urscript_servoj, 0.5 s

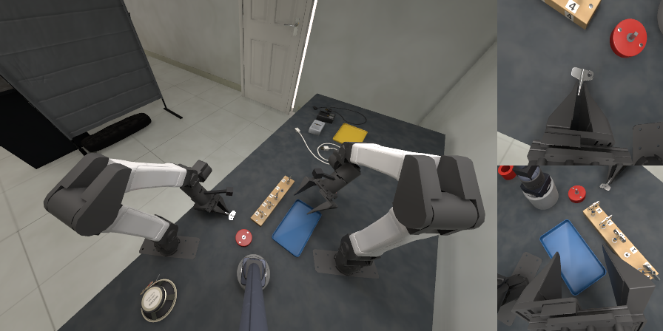R joints 4 -1 126 76 51 55, 211 -153 116, -32 61 -72, 86 51 5, 75. L joints 21 -12 152 36 62 99, 195 121 14, -11 -47 -88, -97 22 0, 10. Camera -83 7 641, 64 6 -76, 9 -100 0
servoj([0.0730, -0.0190, 2.2013, 1.3248, 0.8831, 0.9546]) # right
rq_move(1) # right
servoj([0.3606, -0.2179, 2.6507, 0.6355, 1.0734, 1.7231]) # left
rq_move(220) # left

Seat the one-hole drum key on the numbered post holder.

servoj([0.3640, -0.2422, 2.6332, 0.6826, 1.0751, 1.7234]) # left
rq_move(255) # left
